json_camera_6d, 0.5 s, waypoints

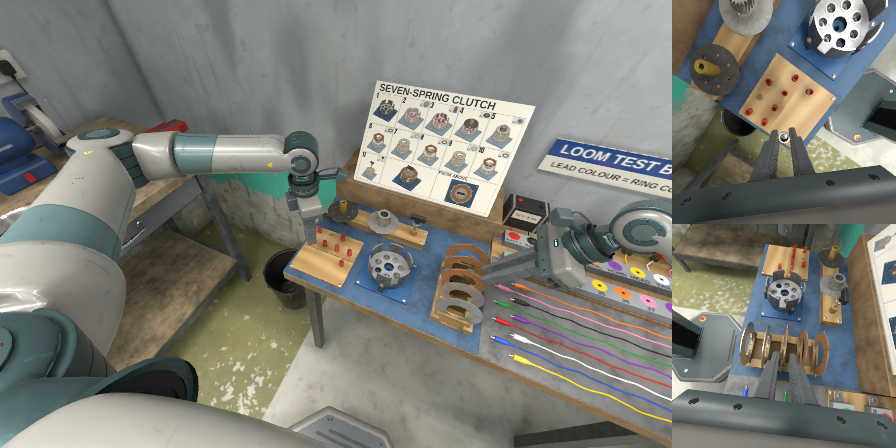R 348 114 594, -45 43 78, 43 -67 61, 18. L -70 34 717, 0 68 74, 31 70 -64, 19. Base. Camera 633, 0 -68 -74
{"right": {"position": [0.348, 0.114, 0.594], "rotation": [-0.783, -0.610, -0.117, 0.428, -0.666, 0.611], "gripper": 0.018}, "left": {"position": [-0.070, 0.034, 0.717], "rotation": [0.950, -0.231, 0.210, 0.312, 0.698, -0.644], "gripper": 0.019}, "base": [0.000, 0.000, 0.000]}

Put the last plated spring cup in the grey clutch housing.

{"right": {"position": [0.348, 0.114, 0.594], "rotation": [-0.783, -0.611, -0.118, 0.428, -0.666, 0.611], "gripper": 0.018}, "left": {"position": [0.088, 0.069, 0.661], "rotation": [0.950, -0.229, 0.211, 0.311, 0.697, -0.646], "gripper": 0.010}, "base": [0.000, 0.000, 0.000]}
